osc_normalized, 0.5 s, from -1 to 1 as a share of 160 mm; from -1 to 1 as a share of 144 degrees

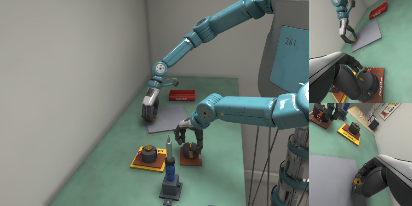R 477 -400 30, 0 0 -100, 81 58 0, 17, tips 15 29 124, 21 61 125, 4 61 125. L 426 -119 50, 0 0 -100, -32 95 0, 67, tips 15 -6 124, 21 -87 126, 4 -88 126. Base. Camera 761 544 587, -27 -86 -44, -94 33 -7

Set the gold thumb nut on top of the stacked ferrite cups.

[-0.058, 0.325, 0.466, 0.002, 0.001, 0.149, 0.96, 0.004, 0.015, -0.007, 0.002, -0.014, 0.000, 0.001, -0.011, -0.002, -0.122, 0.405, 0.379, 0.013, 0.004, -0.003, -0.39, 0.000, 0.000, 0.000, 0.000, 0.000, 0.000, 0.000, 0.000, 0.000, 0.000, 0.000, 0.000]
